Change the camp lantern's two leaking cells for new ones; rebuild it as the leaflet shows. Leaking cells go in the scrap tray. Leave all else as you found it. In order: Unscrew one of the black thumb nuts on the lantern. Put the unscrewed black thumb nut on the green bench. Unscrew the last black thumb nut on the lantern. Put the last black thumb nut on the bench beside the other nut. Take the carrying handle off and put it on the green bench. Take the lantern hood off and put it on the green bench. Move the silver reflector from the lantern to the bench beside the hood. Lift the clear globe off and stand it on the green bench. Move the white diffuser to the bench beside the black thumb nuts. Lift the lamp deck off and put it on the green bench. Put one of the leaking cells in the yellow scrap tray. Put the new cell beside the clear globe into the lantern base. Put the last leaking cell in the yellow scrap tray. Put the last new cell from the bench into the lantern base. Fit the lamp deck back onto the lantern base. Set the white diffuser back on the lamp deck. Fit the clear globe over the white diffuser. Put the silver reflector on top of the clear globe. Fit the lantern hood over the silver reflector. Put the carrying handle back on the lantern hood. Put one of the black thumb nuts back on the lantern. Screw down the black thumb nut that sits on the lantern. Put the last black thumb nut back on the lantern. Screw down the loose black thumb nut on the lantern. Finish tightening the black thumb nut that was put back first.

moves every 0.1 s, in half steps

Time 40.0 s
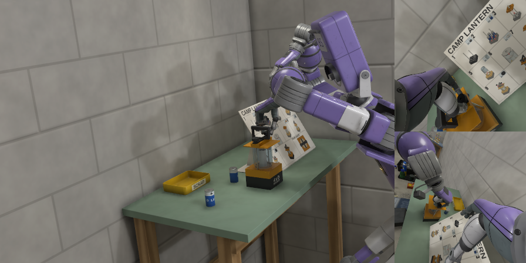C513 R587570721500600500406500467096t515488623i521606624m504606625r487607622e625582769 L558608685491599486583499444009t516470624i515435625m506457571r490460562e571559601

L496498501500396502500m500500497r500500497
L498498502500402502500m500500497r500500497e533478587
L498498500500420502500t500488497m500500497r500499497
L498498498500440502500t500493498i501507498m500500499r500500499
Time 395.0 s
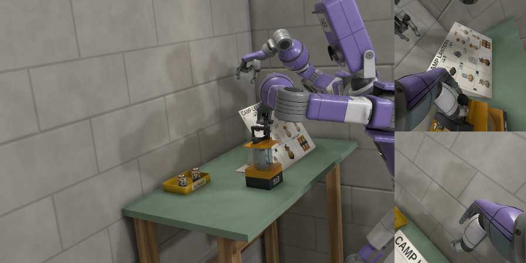C513 R547562746468594512411466532028t516517624i515577626m506544574r490540566e625576770 L558608684483598497513500401019t516477624i516430626m506456570r490460563e567564587

L499500504500422500500m500500502r500500503e509452537
L499500504500406500500m500500502
L497500503500398502500m500499502
L497500503500394502500e518458590
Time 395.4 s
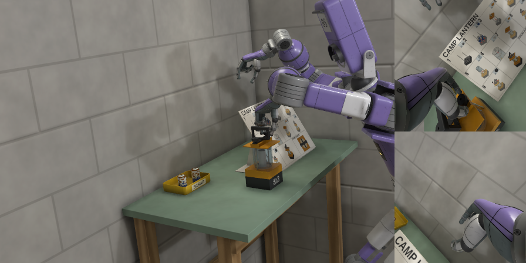C513 R547562746468594512412466532028t516517624i515577626m506544574r490540566e625576770 L558608685488598487571499429019t515477624i515429626m506457573r490460565e569554599

L496498501502396502500
L496500499500400502500
L498500500500410500500
L498500500498428500500t500498500i500503500e519498563
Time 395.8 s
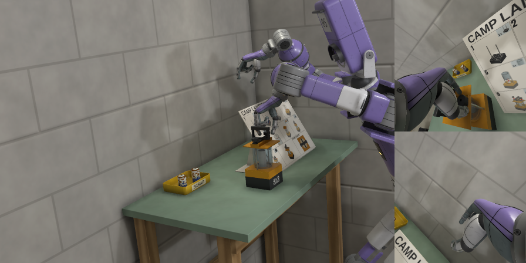C513 R547562746468594512412466532028t516517624i515577626m506544574r490540566e625576770 L558608685499599483600500495020t515477624i515429626m506456574r490460565e573551617

L498502498498454500500t500493500i500509500
Lt500489500i501513500
L500502498500520500500t500489500i501507499
L500502500500554500500t500499500
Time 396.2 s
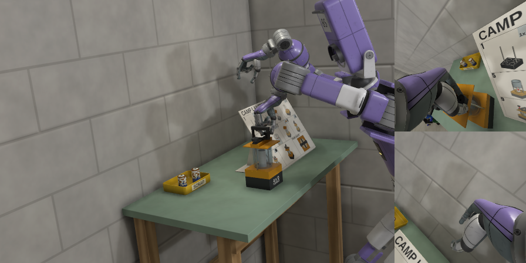C513 R547562746468594512412466532028t516517624i515577626m506544574r490540566e625576770 L558608685501598482600500510011t515473625i515436626m506456574r490460565e574550621

L502502498500580500500t500493497i501509497m500500499r500499500
L502502498500596498500t501488496i502514496m500500497r500500497e478506411
L502500498500604498500t500485495i502516495
L503500497500606500500t500485496m500500497r500500497e480528400
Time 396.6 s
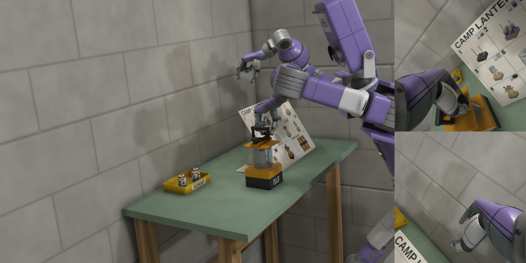C513 R547562746468594512412466532028t516517624i515577626m506544574r490540566e625576770 L558608685491598484585499447011t516473624i515438625m506456572r490460563e570552605

L503500497502606500500i502514495m500500497r500500497
L503500497502604498500m500500497r500500497
L501500496502594498500e492542439
L501500496502576500500t499489497i502512496m500500498r500500498
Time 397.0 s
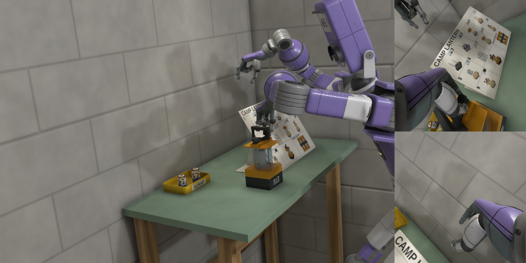C513 R547562746468594512411466532028t516517624i515577626m506544574r490540566e625576770 L558608685483598495527499404010t517472624i515437625m506456569r490460560e567560589

L498498498502546500500t500496499i501505499m500500499r500499500
Lt500501500i500501500m500500501r500500501
L498500500500480500500t500501500i500499500
L500500502500448500500t499502500i499499500
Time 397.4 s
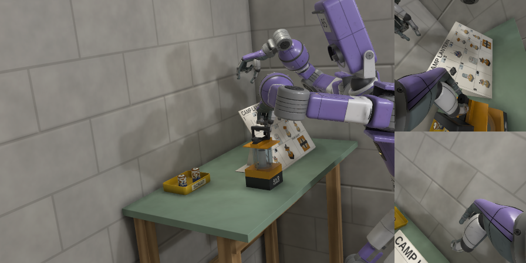C513 R547562746468594512412466532028t516517624i515577626m506544574r490540566e625577770 L558608685483598497514500401013t517473624i515435626m507456569r490460560e567562587

L500500502500424500500t500503500i500498500
L500500502500408500500t500505500i500494500m500500501r500500501
L497500503500400502500t499503500i500493499m500500502r500500503e512456576
L497500503500398502500t499501500i500496499r500500504
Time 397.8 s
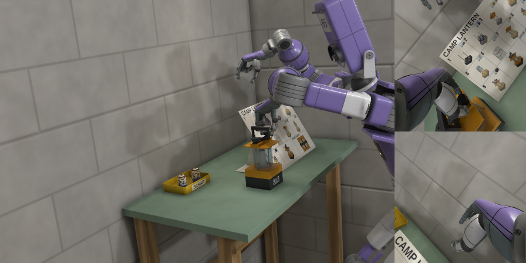C513 R547562746468594512412466532028t516517624i515577626m506544574r490540566e625576770 L558608684488598487571499430020t516478624i515430626m507456570r490460561e569554598

L497500503500396502500i500499500m500500502r500500504
L498500502500398500500t499500500m500500502
L500500500500412500500
L500500500500428502500t499498500i500502500m500501502r500500501
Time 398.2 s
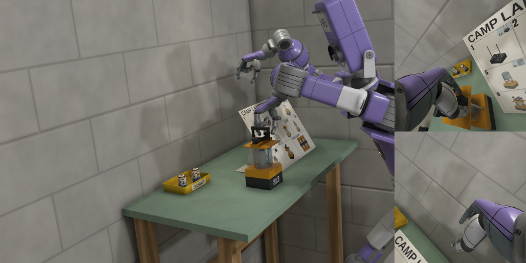C513 R547562746468594512412466532028t516517624i515577626m506544574r490540566e625576770 L558608685499599483600500496020t515478624i515429626m507456573r490460565e573551617

L498500500500456502500t500492500i500508500
Lt500488500i501512500
L500502498500522500500t500492500i500509500
L500502498500554500500t500497499i500502499
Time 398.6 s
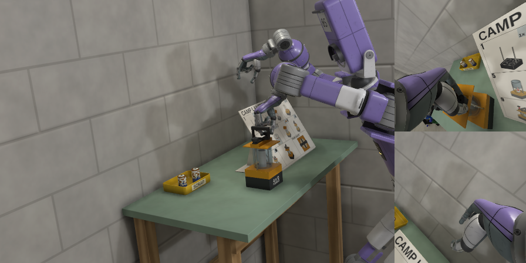C513 R547562746468594512412466532028t516517624i515577626m506544574r490540566e626576770 L558608685500598482600501509011t515473625i515436626m507457574r490460566e574552621

L500502498498578498500t500492497i501506497m500500497r500500498e483496433
L502502498498596498500t500487495i502511495r500500497
L502502498500604500500i502510496m500500497r500500497
L503500497502606500500t500485496i502512496m500500497r500500497e481530404
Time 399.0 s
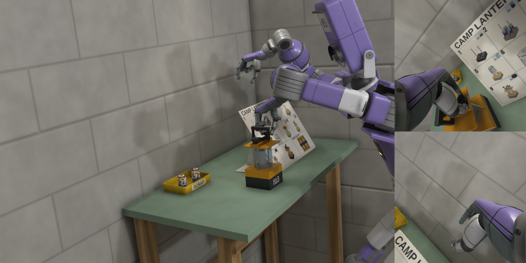C513 R547562746468594512412466532028t516517624i515577626m506544574r490540566e626576770 L558608685490598484584500446010t516472624i516437624m507457571r490460563e569553604

L503500497500604498500m500500497r500500497
L501500496500602498500m500500497r500500497
L500500498502594500500t499486497i502513497m500500497r500500497e492544441
L498500498502576500500t499489497i501511497
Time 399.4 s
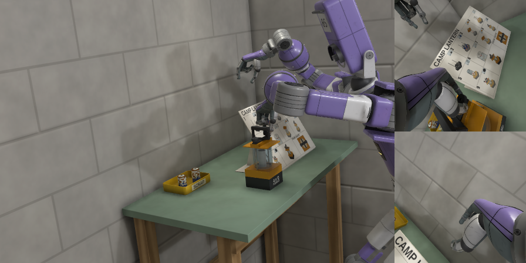C513 R547562746468594512412466532028t516517624i515577626m506544574r490540566e625576770 L558608685483598494527499404010t516471624i516436625m507456567r490460559e567562589

L498500498502546500500t500496499i501504499m500500501r500500501
L498500500t500501500i500500499
L498500502502482500500t500501500i500499500
L498500502500448500500t500502500i500499500
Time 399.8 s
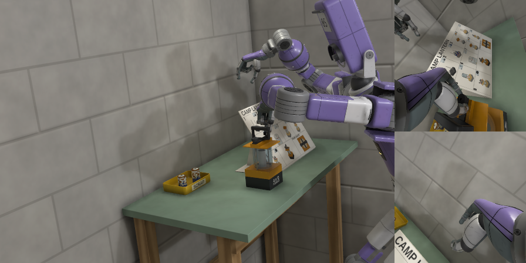C513 R547562746468594512411466532028t516517624i515577626m506544574r490540566e626576770 L558608685482598497513500401012t517473624i516435625m507456568r490460560e567564587

L500500502500422500500t499502500i500498500e508454539
L499500504500408500500t500502500i500497500
L497498503502400500500
L497498503502396500500i500499500e518460590
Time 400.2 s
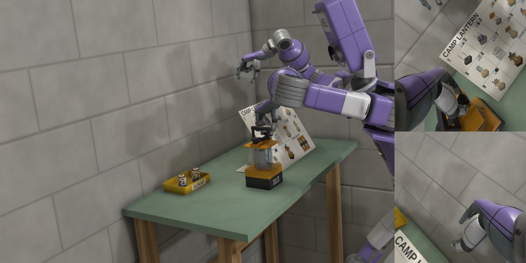C513 R547562746468594512412466532028t516517624i515577626m506544574r490540566e626576770 L558608685488598487571500429016t517475624i516432625m507456568r490460560e568555598

L497500503500394502500
L498500502500398502500t500501500m500500502r500500502
L498500500500412500500e521492582
L498500500500428500500t498500500i499500500m499500506r500500505
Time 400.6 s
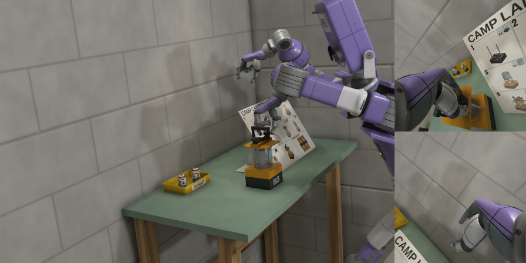C513 R547562746468594512412466532028t516517624i515577626m506544574r490540566e625576770 L557608685499599483600500495017t516476624i516432625m507456570r490460562e573551617

L500500500498454500500i500506500
L502502500498486500500t499500500i500510500
L500502498500522500500t500498500i500502500
L502502498500552500500t500492499i500502499m500500499r500499500
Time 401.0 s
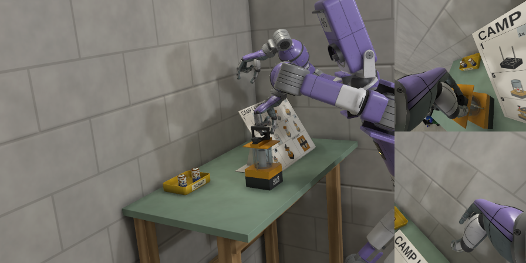C513 R547562746468594512412466532028t516517624i515577626m506544574r490540566e626576770 L557608685501598482600501508014t515476624i515436626m506457574r490460565e574551621

L502502498500576498500t501487497i501507497m500500497r500499498
L502502500500596498500t501485496i502511496r500500497e479506414
L502500498500604498500m500500497r500500497
L502498498500602500500i502511497m500500497r500500497
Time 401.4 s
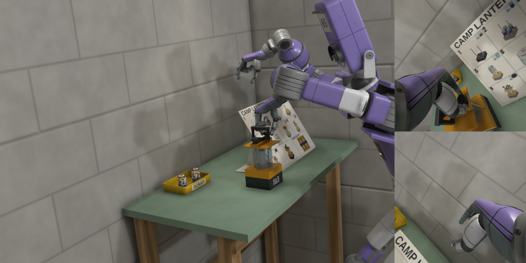C513 R547562746468594512411466531028t516517624i515577626m506544574r490540566e625577770 L558608685490598484584500446011t516472624i516437624m506456571r490460562e570553604

L502500498500604500500m500500497r500500497e486536413
L502500498502602498500t500487497m500500497r500500497
L500500498502590498500m500500497r500499497
L498500498502574498500t500490498i501510497r500500498
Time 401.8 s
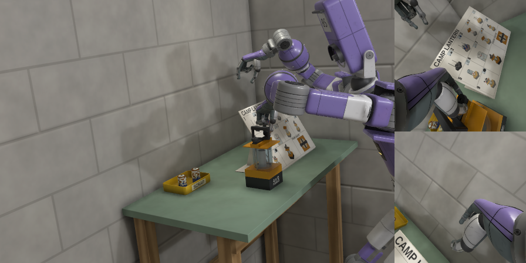C513 R547562746468594512412466532028t516517624i515577626m506544574r490540566e625576770 L558608685482598495526499404010t515472624i516436625m506456567r490459558e567561589

L498500500500546498500t500496499i500504499m500500501r500500501
L500500500500518500500t500501500i500499500m500500502
Lt500501500i500499500
Lt499501500i500498500
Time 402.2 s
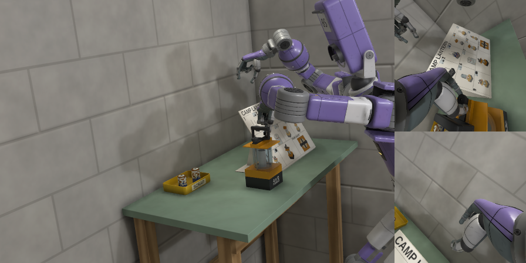C513 R547562746468594512412466532028t516517624i515577626m506544574r490540566e625576770 L558608685482598499506500400013t516474624i516434625m506456568r490459559e567565587

L498500500t499502500i500498500
Lt500502500
hold
L500500500500488500500t500501500i500498500m500500502r500501503
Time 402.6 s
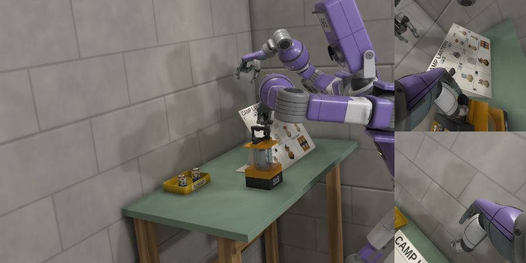C513 R547562746468594512412466532028t516517624i515577626m506544574r490540566e625576770 L558608685482598498507500400016t516476624i516433625m506456569r490459559e567565587

L500500502500462500500i500497500m500501503r500501505e505470513
L500500502500434500500t499501500i499497500m500501503r500500505
L500500502500414500500m500500502
L499500504500400500500m500500502r500500502
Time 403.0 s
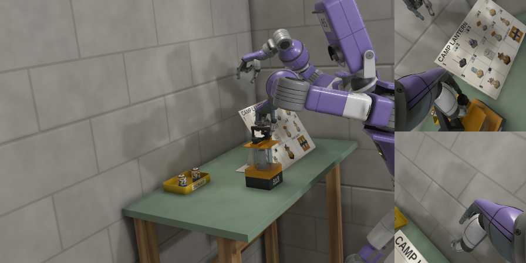C513 R547562746468594512412466532028t516517624i515577626m506544574r490540566e625576770 L558608684486598490556499417018t515476624i515429625m506457572r490460565e568557592

L497498503500398500500t500501500e515456583
L497498503502396502500m500499502
L498500502500396502500
L498500502500404502500e523488593
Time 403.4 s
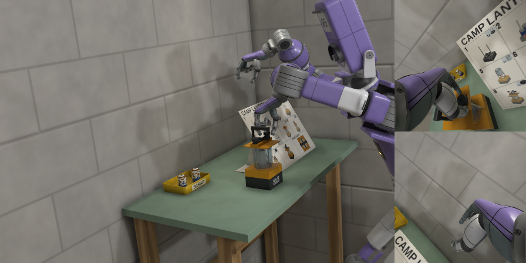C513 R547562746468594512412466532028t516517624i515577626m506544574r490540566e625576770 L558608685497599483598500480019t515477624i515429625m506456574r490460566e571551611

L498498500498418502500
L498500498498442500500t500496500i500504500
L498502498500470500500t500490500i500509500
L500502498500502500500t500489500i501511500
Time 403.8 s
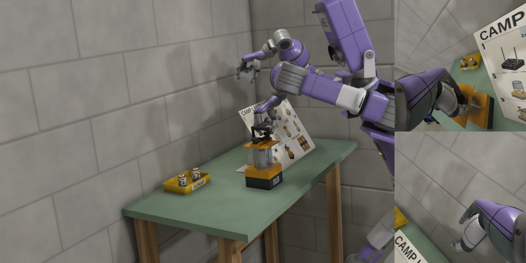C513 R547562746468594512412466532028t516517624i515577626m506544574r490540566e626576770 L558608685502598483599501515012t515473625i515435625m506456574r490460566e574551622

L502502498500538500500t500499500i500502500
L500502500500566500500t500497498i501502498m500500499r500499499e485496444
L500502498500590498500t500491497i501508497m500500497r500500497
L502502498500600498500t500487496i501510497e479510408
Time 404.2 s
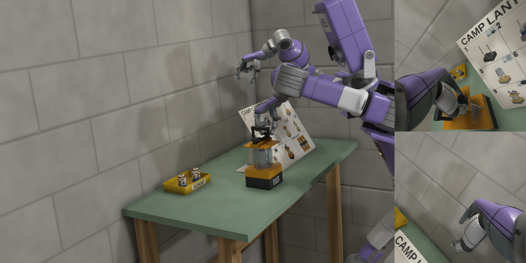C513 R547562746468594512412466532028t516517624i515577626m506544574r490540566e625576770 L558608685494598483593500463011t516473624i516436624m506456572r490460564e572551611

L502500498500604500500m500500497r500500497
L502500498500606500500t500486496i502510497m500500497r500500497
L503500497500606500500i502511497m500500497r500500497e487542417
L501500496502596500500t500487497m500500497r500500497
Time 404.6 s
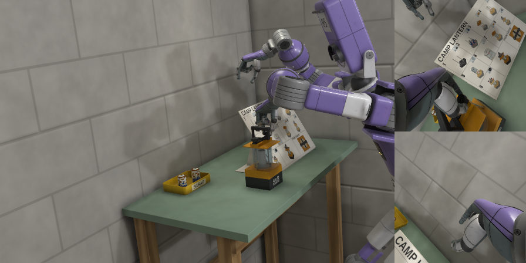C513 R547562746468594512411466532028t516517624i515577626m506544574r490540566e626576770 L558608685484598491542499409010t516471624i516436625m507456569r490460560e568557593

L500500498502584498500m500500497r500499497
L498500498502562500500t500493498i501506498m500500499r500500499
L498500500502534500500t500499500i500501500m500500502r500500502
L498500502502500500500t500501500i500499500m500500502
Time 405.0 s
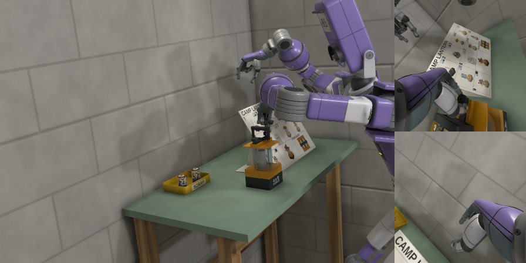C513 R547562746468594512412466532028t516517624i515577626m506544574r490540566e625576770 L558608685482598498507500400012t517473624i516435625m507456568r490460560e567564587

L498500502500464500500t499502500i500499500
L500500502500436500500t499502500i500498500e508456528
L499500504500414500500i500498500
L499500504500402500500i500498500m500500501
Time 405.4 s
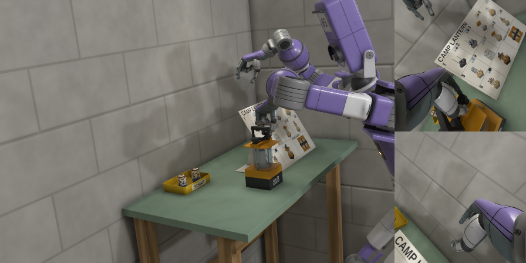C513 R547562746468594512412466532028t516517624i515577626m506544574r490540566e626576770 L558608685486598490556499417015t516475624i516433625m507456569r490460560e568557592

L499500504502398500500t500501500i500498500m500500502r500500502e516458581
L497498503502396502500t500501500
L496498501500398502500i500499500m500500502r500500503
L498500500498402500500i499499500m500500502
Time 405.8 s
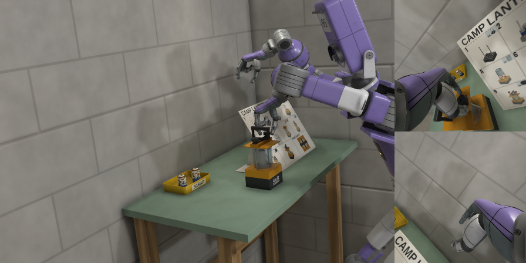C513 R547562746468594512412466532028t516517624i515577626m506544574r490540566e625576770 L557608685495599484596500471017t516476624i516431625m507456571r490460563e572550611

L498500500498418500500
L500500500500440502500t499500500i499503500m500500503r500500503
L500502500500470502500i500509500
L500502498498504500500i501511500
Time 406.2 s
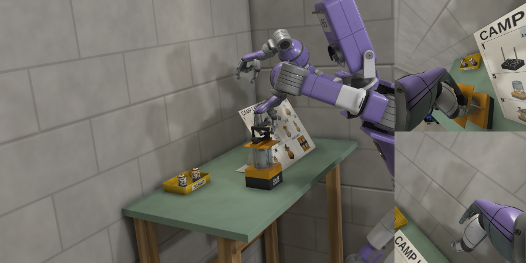C513 R547562746468594512412466532028t516517624i515577626m506544574r490540566e625576770 L558608685502598483599501515015t515476624i515436625m507456574r490460566e574551622

L500502498498538498500t500496500i500501500
L502502498500566498500t501491499i501503498m500500498r500499499
L504502499500588498500t501487497i502508496m500500497r500500497
L502500498500600498500t500486496i502512496m500500497r500500497e479510408
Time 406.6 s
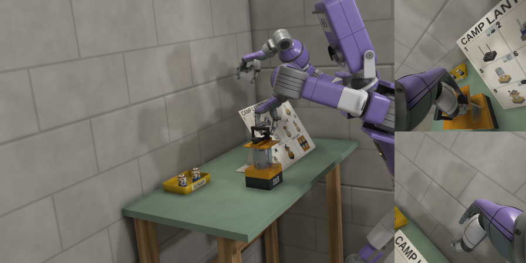C513 R547562746468594512412466532028t516517624i515577626m506544574r490540566e625576770 L558608685493598483593500463011t516472624i516436624m507456572r490460564e571552612

L502500498500604498500t500488497m500500497r500500497
L502500498502604498500t500488497m500500497r500500497
L502500498502606498500t500488497m500500497r500500497e487542416
L503500497502600500500m500500497r500500497
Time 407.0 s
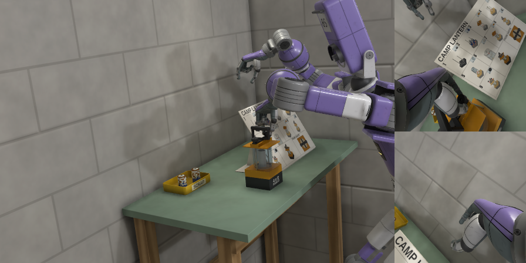C513 R547562746468594512411466532028t516517624i515577626m506544574r490540566e626576770 L558608685484598492541499409011t516472624i515436624m507456568r490460560e568558593

L500500498502584500500
L498500500502560498500t500493499i501507499
L498500500502532498500t500499500i500501500m500500501r500500501
L498500500500498500500t500501500i500499500m500500502
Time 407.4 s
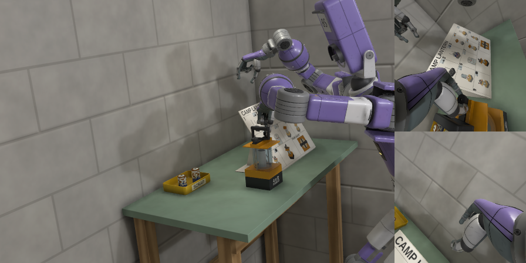C513 R547562746468594512412466532028t516517624i515577626m506544574r490540566e625576770 L558608685482598499507500400013t516473624i515435625m507456567r490460559e567565587

L500500502500464500500t500501500i500499500
L499500504500434500500t499502500i500498500r500500501
L499500504500412500500e510448549
L499500504500400500500t500502500
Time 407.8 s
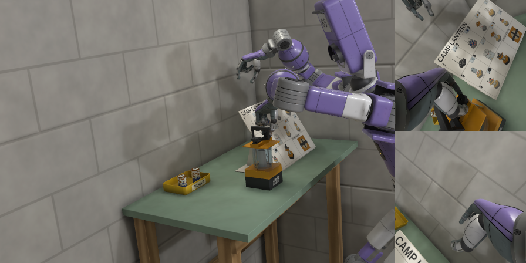C513 R547562746468594512412466532028t516517624i515577626m506544574r490540566e625576770 L558608685486598490556499417016t516475624i515433625m507456569r490460560e568558592

L497498503500396502500i500498500m500500502r500500502
L496498501500394502500t500501500e517468592
L496500501500394502500i500498500m499500502r500500503
L498500502500406502500i500498500m499500502r500500503e523486587
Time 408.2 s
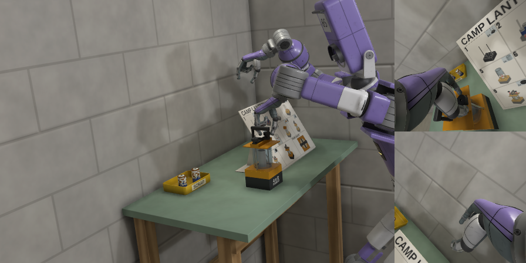C513 R547562746468594512412466532028t516517624i515577626m506544574r490540566e625576770 L557608685497599483598500480018t516476624i515431625m506456571r490460563e571551611

L500500500500418502500t499501500m500501503r500500503
L500500500500440502500t499495500i499504500
L500502498498470500500t499489500i500510500m500500502r500500502
L500500498498504500500t500489500i501511500
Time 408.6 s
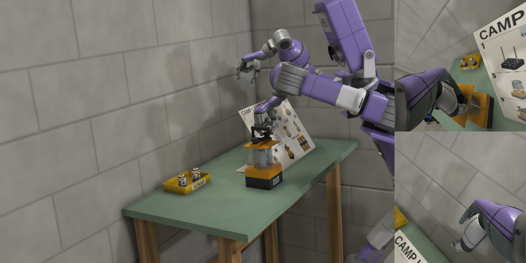C513 R547562746468594512412466532028t516517624i515577626m506544574r490540566e626576770 L558608685502598483599501515012t515473625i515434625m507457574r490460565e574551622

L500500498500538500500t500498499i500501499
L500502498500568500500t500493497i501505497m500500498r500499498e486492442
L502502498500588498500t501487495i502510496m500500497r500500497
L502500498500600498500i502511497m500500497r500500497
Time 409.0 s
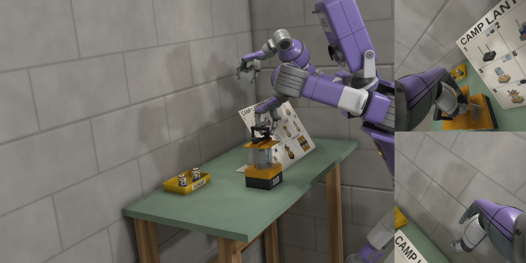C513 R547562746468594512412466532028t516517624i515577626m506544574r490540566e626576770 L558608685494598483593500463010t516471624i516436624m506456572r490460564e571551611

L502500498500602500500t500486496m500500497r500500497e481524408
L502500498500604500500i501511497m500500497r500500497
L502498498500608498500m500500497r500500497
L500498498502600498500m500500497r500500497e490546430
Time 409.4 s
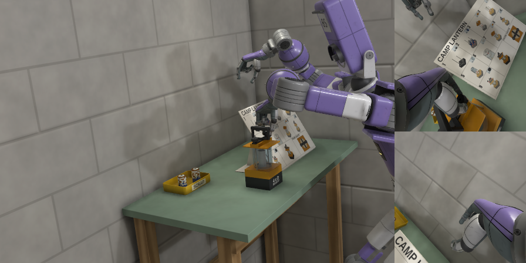C513 R547562746468594512412466532028t516517624i515577626m506544574r490540566e625576770 L558609685484598491541499409010t516471624i515436625m507456568r490460560e568558593

L498500498502582500500
L500498500502560500500t500493498i501506498
L500498500502532500500t500499500i500501500m500500501r500500501
Lt500501500i500499500m500500502r500500502
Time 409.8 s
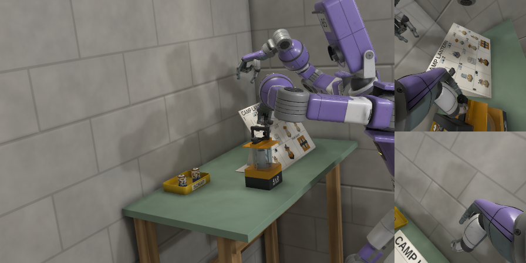C513 R547562746468594512412466532028t516517624i515577626m506544574r490540566e625576770 L558608684482598499506500400012t516472624i515434625m507456567r490460559e567564587

Lt500501500i500499500
Lt499502500i500498500
Lt500502500i500498500
hold
L500500500500488500500t500502500m500500502r500500502
L498500502500462500500i500499500r500500503
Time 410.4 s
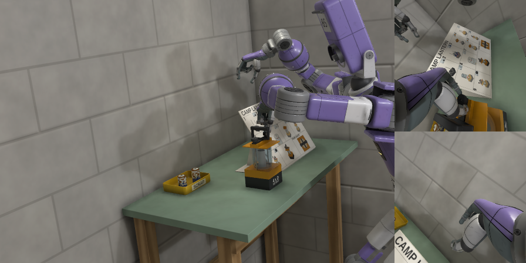C513 R547562746468594512412466532028t516517624i515577626m506544574r490540566e625576770 L558608684482598498509500400016t516475624i515432625m507456569r490460561e567564587

L498500502500434500500t499502500i500498500m500500502r500500504e507460526
L497500503500412500500m500500502r500500503
L497500503500400500500m500500502r500500502e512450568
L497500503500398500500m500500502
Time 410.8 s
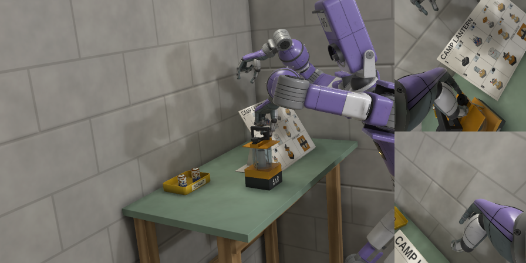C513 R547562746468594512411466532028t516517624i515577626m506544574r490540566e626576770 L558608684487598489564499423019t515477624i515430625m507456572r490460565e568555596

L496498501500396502500m500500502r500500501
L494500501500394502500e522474597
L496500501500402502500
L498500500498420502500
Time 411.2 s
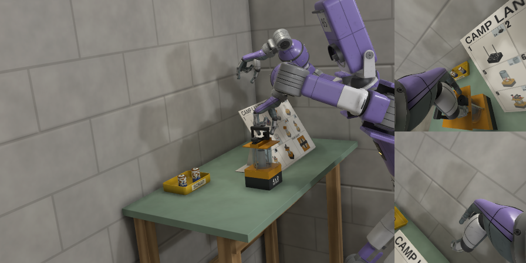C513 R547562746468594512412466532028t516517624i515577626m506544574r490540566e625576770 L557608685498599483599500489019t515477624i515429625m507456574r490460566e573550615

L498502498498442500500t500496500i500503500
L499502496500470500500t500490500i500509500
L499502496500502500500t500489500i500510500
L500502498500538500500t500501500i500505501e493492468
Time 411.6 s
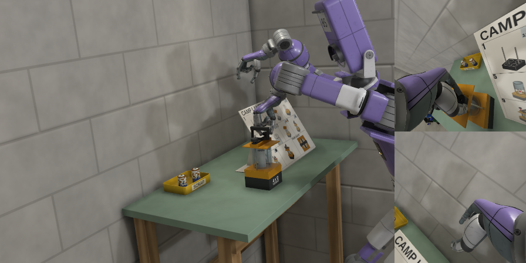C513 R547562746468594512412466532028t516517624i515577626m506544574r490540566e625576770 L557608685501598482599501513011t515472625i515435625m507456574r490460566e574551622

L500502498500566498500t500496498i501502499r500500499
L502504498500588498500t500490497i502507497m500500497r500500497
L502504498500602498500t500485496i502510496e477514405
L503502497500606498500i501509497m500500497r500500497
